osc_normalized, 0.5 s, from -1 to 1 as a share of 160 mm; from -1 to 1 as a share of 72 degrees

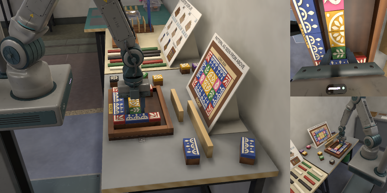R 429 -89 48, 0 0 -100, 100 0 0, 45. Base. Camera 393 -972 640, 7 85 -52, 99 -10 -3

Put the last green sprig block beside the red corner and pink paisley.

[0.007, 0.063, 0.200, 0.000, -0.001, -0.047, 0.18, 0.000, 0.000, 0.000]
